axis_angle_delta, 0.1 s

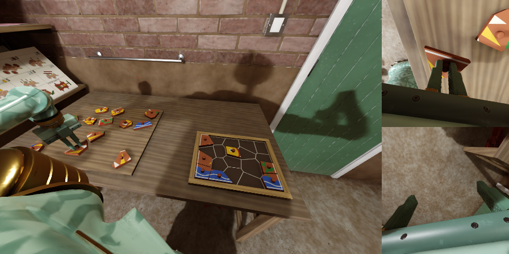R 402 -364 1000, 1 1 -100, 42 91 1, 110. L 159 632 883, 1 0 -100, 99 14 1, 12. Base. Head 37 42. Camera 172 50 1288, 59 45 -67, 60 -80 0

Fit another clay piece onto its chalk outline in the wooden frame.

right position: 0.0 0.0 0.0
left position: 3.8 -3.7 0.6; rotation: -0.03 0.05 -1.00 4.9; gripper: 0.0
base: 0.0 0.0 0.0
